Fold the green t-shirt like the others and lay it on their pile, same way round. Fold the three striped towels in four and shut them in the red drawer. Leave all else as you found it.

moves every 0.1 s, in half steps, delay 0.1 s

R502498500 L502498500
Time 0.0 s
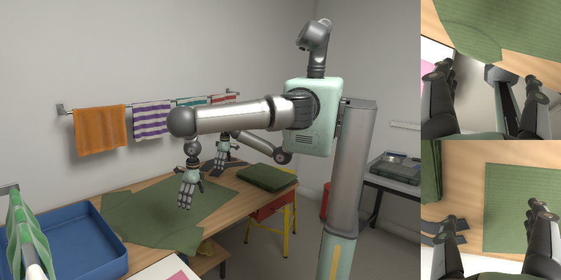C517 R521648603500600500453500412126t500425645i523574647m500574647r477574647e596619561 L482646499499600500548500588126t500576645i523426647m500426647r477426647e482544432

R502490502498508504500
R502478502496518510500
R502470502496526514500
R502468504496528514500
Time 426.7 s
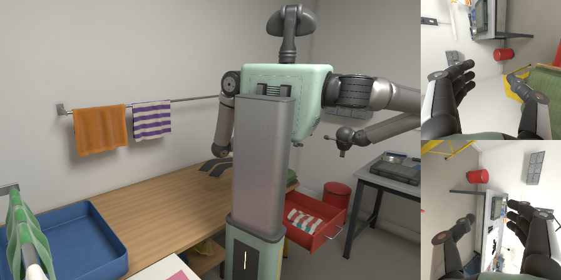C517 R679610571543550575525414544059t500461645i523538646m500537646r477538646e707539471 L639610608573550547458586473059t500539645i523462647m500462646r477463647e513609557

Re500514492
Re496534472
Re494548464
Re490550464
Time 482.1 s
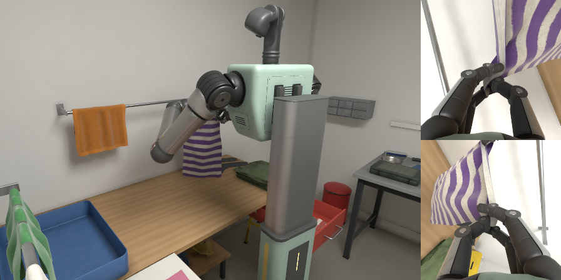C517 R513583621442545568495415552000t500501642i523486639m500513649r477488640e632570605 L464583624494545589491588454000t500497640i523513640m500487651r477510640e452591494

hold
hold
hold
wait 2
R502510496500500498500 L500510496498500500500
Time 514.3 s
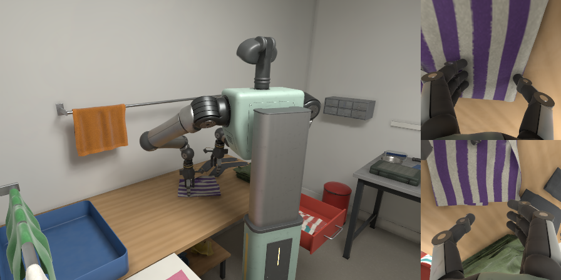C517 R510661618490598514480484597059t500461645i523538647m500538647r477538647e585631558 L469688595501600503505503400085t500552645i523450647m500450647r477449646e429592535

L512504482502492500500
L510504482502492500500
L508504484502494500500t500502500
L508502488502494500500
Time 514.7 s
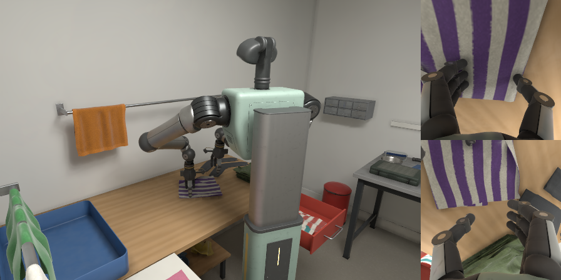C517 R510661618490598514480484597059t500461645i523538647m500538647r477538647e585631558 L470688592501600503510503401085t500552645i523450647m500450647r477449646e429593533

L506492492
L504478496e492486502
L502464500t500501500e488474510
L502458500t500499500e486466512
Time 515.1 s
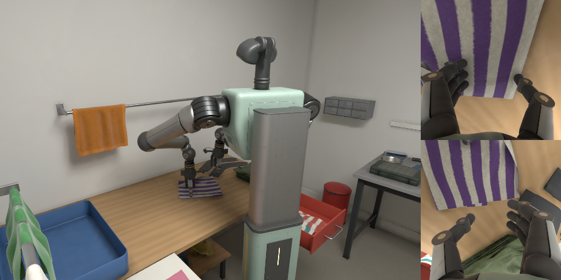C517 R510662618490598514480484597059t500461645i523538647m500538647r477538647e585631558 L471685591501600503512503401086t500553645i523450647m500450647r477449646e428592533

L502456498e486462512
L502456498e488460516
L502462500e492466514
L502468500e494474510
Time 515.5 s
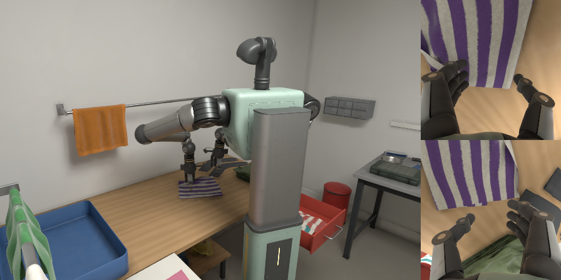C517 R510661618490598514480484597059t500461645i523538647m500538647r477538647e585631558 L471676590501600504512504401085t500553645i523450647m500450647r477449646e424584535

L502482498
hold
hold
hold
R504498500 L504498502
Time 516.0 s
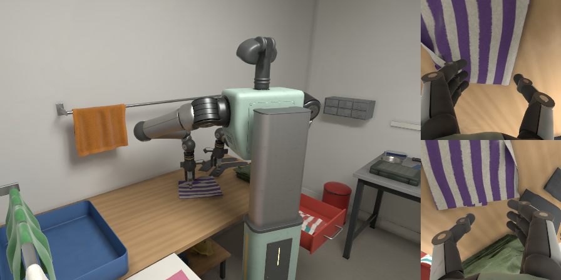C517 R510661618490598514480484597059t500461645i523538647m500538647r477538647e585631558 L471673590501600504512503401085t500553645i523450647m500450647r477449646e423580536

R508498502 L506498504 B500500503
R514498502500502500500 L510498506500502500500 B500500506
R518500504500504500500 L514498508500504500500 B500501508
R522500506500506500500 L516498512500506502500 B501501510
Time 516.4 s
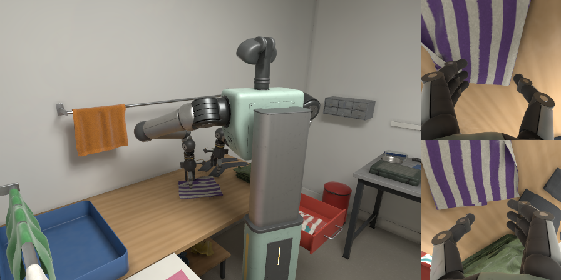C517 R510661618489598514480484597059t500461645i523538647m500538647r477538647e586631558 L471673591502600503512503401085t500553645i523450647m500450647r477449646e424581536

R524498508500506500500 L520498514500506502500 B501501513
R528498510500506500500 L524498518500506500500 B500501516
R534500510500506500500 L526498520500506500500 B500501517
R536498508500508500500 L528498520500508500500 B501501519
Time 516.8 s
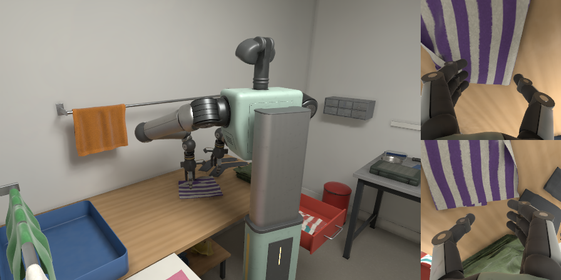C517 R510662618490599514480484597059t500461645i523538647m500538647r477538647e586632559 L471673591501600503512503401085t500553645i523450647m500450647r477449646e425581535

R538498512500508500500 L530498522500508500500 B501501520
R540500513500508500500 L530500526500508500500 B501501522
R540498511500508500500 L532500526500508500500 B501501522
R540498513500510500500 L534498524500510500500 B501501522
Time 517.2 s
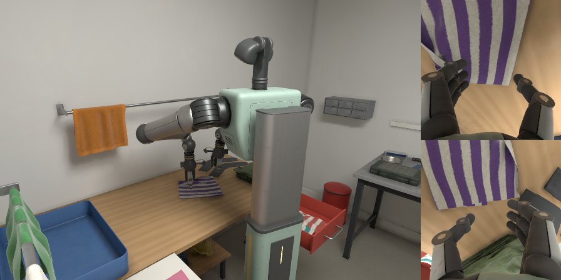C517 R510661618489599514480485597059t500461645i523538647m500538647r477538647e586634560 L471673591501600503512503401085t500553645i523450647m500450647r477449646e426583534

R542498513500510500500 L534498526502510500500 B500501523
R542500511500508500500 L532498526502508500500 B500501523
R540498511500508500500 L530496524500508500500 B501501522
R538498512500508500500 L530496524500508500500 B501501520
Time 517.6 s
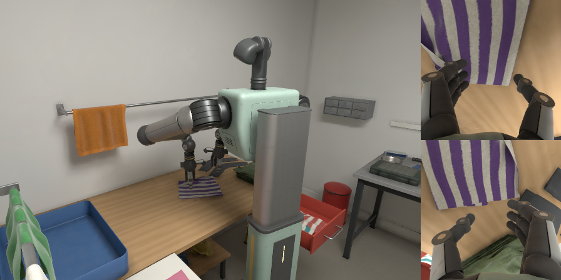C517 R510661618489598513480485597059t500461645i523538647m500538647r477538647e586635561 L471673590501600503512503401085t500553645i523450647m500450647r477449646e428584531

R534500512500508500500 L528500524500508500500 B501501519
R532500512500508500500 L526500520500508502500 B501501518
R530498510502506500500 L524498516500506502500 B501501517
R526498506502506500500 L520498514500504500500 B500501514
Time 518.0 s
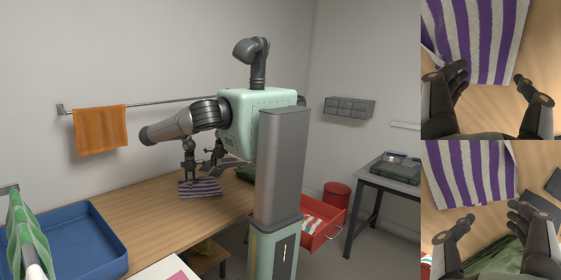C517 R510661618489598513480485597059t500461645i523538647m500538647r477538647e586636561 L471673591501600503512503401085t500553645i523450647m500450647r477449646e430584531

R522498504 L516498512500504500500 B500501511
R516498504500504500500 L514498510502504500500 B500501509
R512500504 L510498506e504494510 B500500506
L506498502500502500500 B500500504
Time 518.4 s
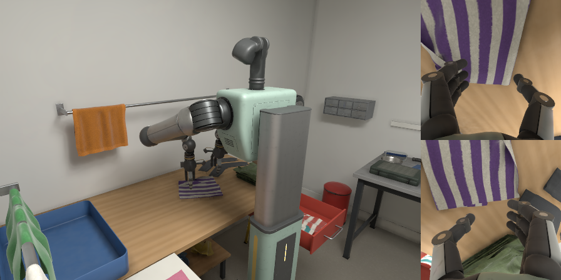C517 R510661618489598514480484597059t500461645i523538647m500538647r477538647e586636562 L471673590501600504512503401085t500553645i523450647m500450647r477449646e431585529

hold
hold
R498504502i500499500 L496500508t500499500i500501500m500501500r500501500
R496508506498498500500t500501500 L492502518t500496500r500502500e504486516
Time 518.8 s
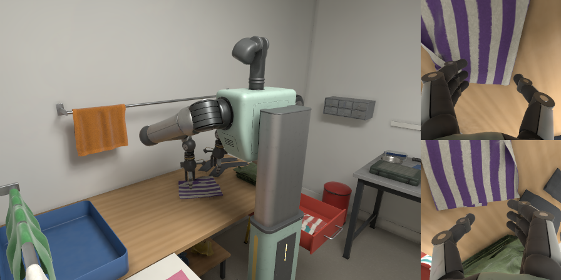C517 R510662618489598514480484597059t500461645i523538647m500538647r477538647e586636562 L471673590501600503512503401085t500553645i523450647m500450647r477449646e431584529

R494512510m500499500r500499500 L490504526t500488500i500506500m500506500r500507500e506476524
R492514512498498498500i500498500m500498500r500498500 L486504530t500497500i500502500m500503500r500503500e506474524
R492516514496498498500t500503500 L484506532500500498500t500498500i500505500m500505500r500504500e510474528
R490518514496498498500t500501500m500499500 L484506536t500500499i500504500m500504500r500504500e514476530
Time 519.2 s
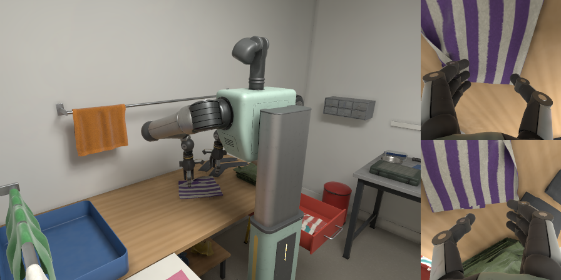C517 R508665620490599512478486597058t500461645i523537647m500537647r477537647e584636562 L468674597501600503512503401075t500546645i523453647m500453647r477454646e433580534

R490520514496498498500t500502500m500499500r500499500 L482506538502498498500t500499500i500505500m500505500r500505500e516486528
R490520516t500506499i500496499m500497499r500496499 L481506542t500497500i500505500m500505500r500505500
R490520518498498498500t500501500i500499500m500499500r500499500 L481506542t500497500i500505500m500505500r500505500
R490522518496498498500t500505500i500497500m500497500r500497500 L481506544t500496500i500505500m500505500r500505500
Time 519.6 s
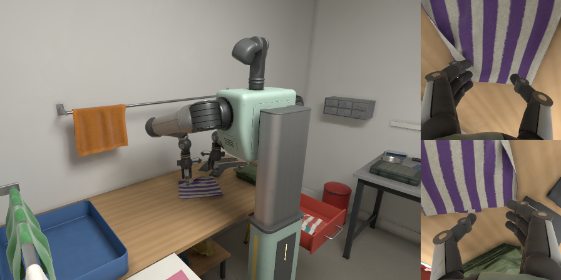C517 R506670624491599509477489597053t500465645i523535646m500535646r477534646e579635563 L464676606503600503513503401070t500546645i523458647m500458647r477459646e436576540

R490522518496498498500t500500501i500499500m500499500r500499500 L481506544502500498500t500496500i500505500m500505500r500505500
R488520516496498498500t500502500 L481506542t500494500i500505500m500505500r500505500
R490520516496498498500t500506499i500497500m500497500r500496500 L480506538i500505500m500505500r500505500
R490518516t500501500i500498500m500499500r500498500 L482506536t500495500i500505500m500505500r500505500
